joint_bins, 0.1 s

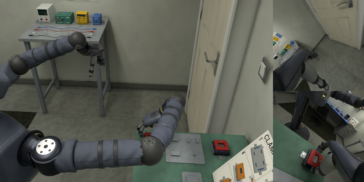R joints 99 69 -102 72 130 -98 -105, 469 -436 43, 0 1 -100, -33 95 1, 59, tips 15 9 125, 24 84 125, 7 84 126, -10 40 65, -22 40 59. L joints 103 -3 -70 65 59 -98 61, 604 -89 242, 0 0 -100, -100 0 0, 96, tips 15 12 123, 21 -106 124, 4 -106 125, -13 -107 122, -28 -104 102. Torso joints 583. Base. Camera -346 -717 916, 74 32 -59, 40 -92 0

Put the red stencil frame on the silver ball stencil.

131 128 130 128 128 124 131 158 128 128 128 128 128 128 128 128 128 128 128 128 128 128 128 128 128 128 128 128 128 128 255 128 128 128 128 128 128 128 128 128 128 128 128 128 128 128 128 128 128 128
